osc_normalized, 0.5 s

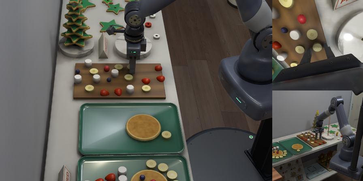R 489 -162 28, -1 0 -100, -35 -94 0, 44. Base. Camera 987 1022 1081, -30 -68 -68, -93 36 5

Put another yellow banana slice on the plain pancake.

[-0.001, 0.001, -0.005, 0.000, 0.000, 0.000, 0.49, 0.000, 0.000, 0.000]
